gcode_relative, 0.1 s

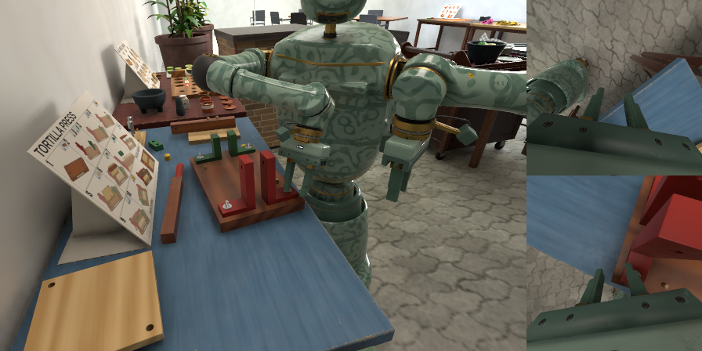R 452 80 72, 34 -2 -94, -4 -100 1, 38. L 443 304 143, 0 0 -100, 99 -11 0, 36. Base. Camera 1004 378 483, -70 -50 -51, -57 82 -3

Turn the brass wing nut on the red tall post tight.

T1 G91 G1 X-6.2 Y-7.4 Z-0.4 A0.0 B0.0 C0.0 S37.7
M100 (base) -0.1 0.2 0.1
